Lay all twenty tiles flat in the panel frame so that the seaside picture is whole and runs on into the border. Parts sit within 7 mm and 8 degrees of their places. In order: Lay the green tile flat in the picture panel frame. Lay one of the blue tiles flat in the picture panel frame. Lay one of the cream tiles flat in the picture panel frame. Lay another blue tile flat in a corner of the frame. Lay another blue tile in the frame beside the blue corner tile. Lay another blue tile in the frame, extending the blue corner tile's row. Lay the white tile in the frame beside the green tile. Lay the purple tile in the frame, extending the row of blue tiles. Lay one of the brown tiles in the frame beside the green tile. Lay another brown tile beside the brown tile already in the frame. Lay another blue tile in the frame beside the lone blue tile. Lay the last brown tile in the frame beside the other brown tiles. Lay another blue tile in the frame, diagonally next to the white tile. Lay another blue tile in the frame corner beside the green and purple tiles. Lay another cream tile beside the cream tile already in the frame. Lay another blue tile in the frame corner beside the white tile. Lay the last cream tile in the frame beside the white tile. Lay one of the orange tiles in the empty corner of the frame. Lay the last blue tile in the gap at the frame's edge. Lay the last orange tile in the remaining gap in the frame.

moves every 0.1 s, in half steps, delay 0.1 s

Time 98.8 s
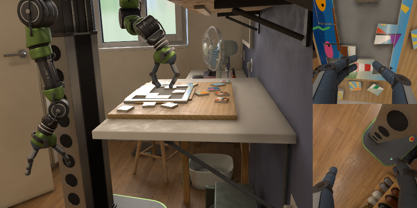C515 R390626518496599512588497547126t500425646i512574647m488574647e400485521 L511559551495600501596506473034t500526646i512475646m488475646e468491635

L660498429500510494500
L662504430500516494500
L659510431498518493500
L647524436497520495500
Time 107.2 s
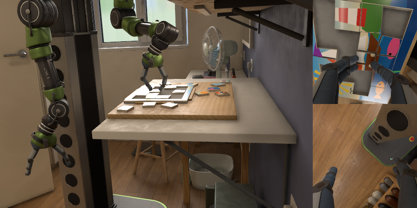C515 R390626518496599513588497547126t500425646i512574647m488574647e400485521 L496565571505600499401505516027t500522645i512477647m488477647e460490636

hold
Lm500511496
Lt500490497i500508498m500508498
Lt500498499i500502499m500502499
Lt500504501i500498500m500498500
Lt500505501i500497500m500497500
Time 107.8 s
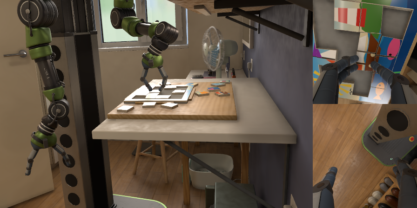C515 R390626518496599513588497547126t500425646i512574647m488574647e400485521 L496565571505600499401505516028t500522645i512477647m488477647e460490636

hold
Lt500502500
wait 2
L500494500
L500486497
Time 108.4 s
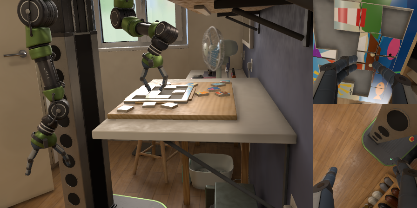C515 R390626518496599513588497547126t500425646i512574647m488574647e400485521 L496565571505600499401505516035t500526646i512475647m488475647e460490636

L499482486
L498482469502502501500
L493478434502504501500
L489476399500506503500
